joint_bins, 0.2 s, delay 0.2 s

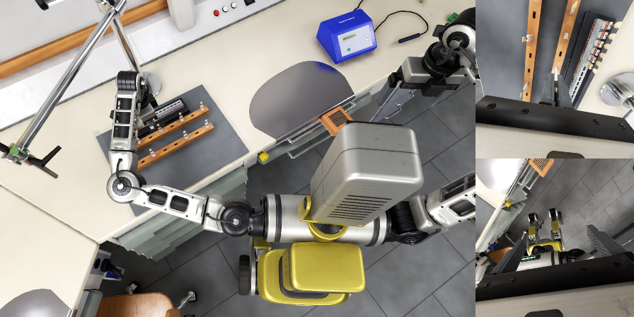R joints 169 28 -124 81 -27 115 -134, 295 -172 427, 0 0 -100, 0 -100 0, 110. L joints 115 81 -99 81 -88 106 -55, 389 528 132, -1 -1 -100, 83 56 -1, 4. Torso joints 356. Base. Camera -135 212 1033, 40 1 -92, 3 -100 0

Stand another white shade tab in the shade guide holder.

128 128 128 128 128 128 128 255 115 115 127 101 131 116 114 0 128 128 128 128
